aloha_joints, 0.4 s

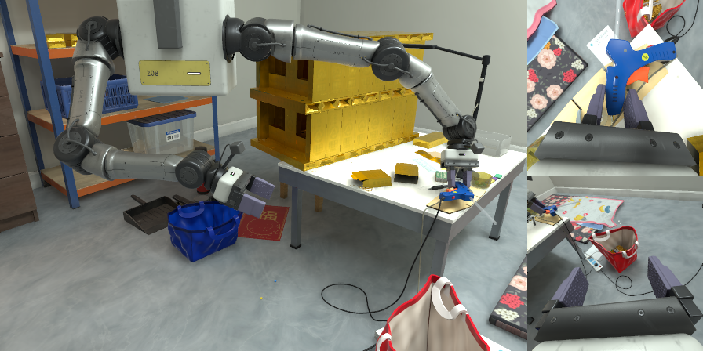R joints 46 -2 -82 83 -131 23 -7, 404 289 543, 12 93 -35, 99 -11 4, 94. L joints -10 86 -93 43 52 57 -128, 59 850 454, 47 -1 -88, -5 -100 -2, 31. Torso joints 13. Base. Camera 1218 382 936, -92 -10 -38, -11 99 -1
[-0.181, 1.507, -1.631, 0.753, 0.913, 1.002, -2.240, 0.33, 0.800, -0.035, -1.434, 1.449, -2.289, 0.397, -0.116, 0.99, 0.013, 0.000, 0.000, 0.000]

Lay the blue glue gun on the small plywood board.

[-0.181, 1.411, -1.626, 0.616, 0.891, 1.015, -2.196, 0.00, 0.799, -0.037, -1.433, 1.447, -2.291, 0.396, -0.115, 0.99, 0.013, 0.000, 0.000, 0.000]
